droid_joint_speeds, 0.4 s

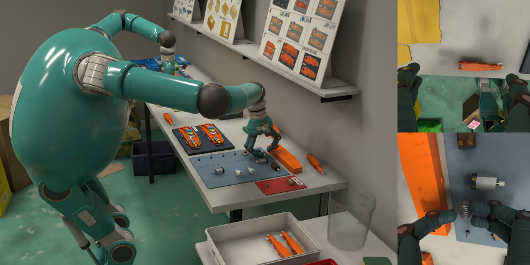R joints 85 60 -71 90 73 -71 -127, 585 -228 14, 22 0 -98, -98 1 -22, 18, tips 0 -18 130, 12 17 131, -12 17 131. L joints 87 90 -70 132 -88 80 -26, 368 273 106, -1 0 -100, 0 -100 0, 126, tips 0 75 145, 12 -74 147, -12 -74 147. Torso joints 431. Base. Camera -22 -1415 661, 27 88 -39, 95 -30 -2

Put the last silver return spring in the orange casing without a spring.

[-0.02, -0.02, -0.01, -0.02, -0.01, 0.02, -0.02, 0.91, 0.000, 0.013, 0.000, 0.000, -0.010, 0.000, 0.000, -0.013, 0.000, 0.00, 0.00, 0.00, 0.00, 0.00, 0.00, 0.00, 0.00, 0.000, 0.000, 0.000, 0.000, 0.000, 0.000, 0.000, 0.000, 0.000, 0.000, 0.000, 0.000, 0.000]
